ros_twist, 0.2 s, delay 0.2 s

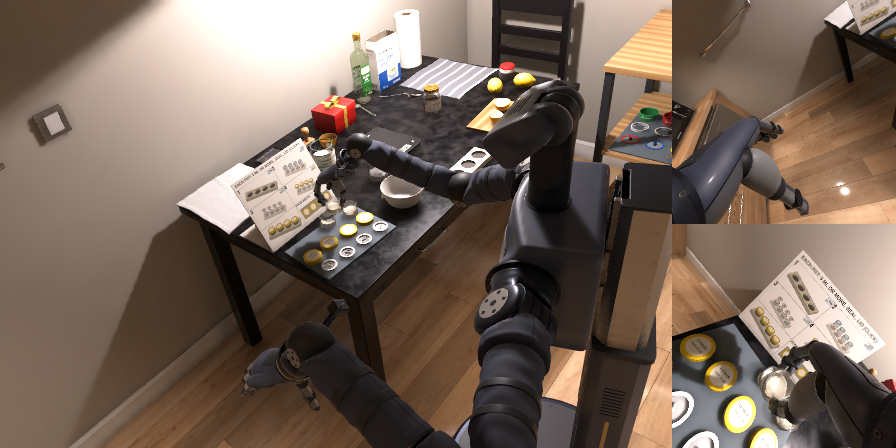R 677 -353 858, 0 0 -100, 100 -1 0, 41, tips 15 18 124, 23 75 125, 7 74 125, -10 41 57, -21 41 51. L 431 400 1028, 0 0 -100, -99 17 0, 96, tips 15 12 123, 21 -106 124, 4 -106 125, -13 -107 122, -28 -104 102. Base. Camera -2 895 1875, 38 -69 -61, -92 -37 -15

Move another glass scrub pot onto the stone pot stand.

right_twist: {linear: {x: -0.156, y: -0.168, z: 0.023}, angular: {x: -0.01, y: 0.02, z: -0.08}}
right_gripper: {position: 0.026}
right_thumb: {thumb_x: 0.000, thumb_y: 0.000, thumb_z: 0.000}
right_index: {index_x: 0.000, index_y: 0.000, index_z: 0.000}
right_middle: {middle_x: 0.000, middle_y: 0.000, middle_z: 0.000}
right_ring: {ring_x: 0.000, ring_y: 0.000, ring_z: 0.000}
right_little: {little_x: 0.000, little_y: 0.000, little_z: 0.000}
left_twist: {linear: {x: 0.000, y: 0.000, z: 0.000}, angular: {x: 0.00, y: 0.00, z: 0.00}}
left_gripper: {position: 0.096}
left_thumb: {thumb_x: 0.000, thumb_y: 0.000, thumb_z: 0.000}
left_index: {index_x: 0.000, index_y: 0.000, index_z: 0.000}
left_middle: {middle_x: 0.000, middle_y: 0.000, middle_z: 0.000}
left_ring: {ring_x: 0.000, ring_y: 0.000, ring_z: 0.000}
left_little: {little_x: 0.000, little_y: 0.000, little_z: 0.000}
cmd_vel: {linear: {x: 0.000, y: 0.000}, angular: {z: 0.00}}
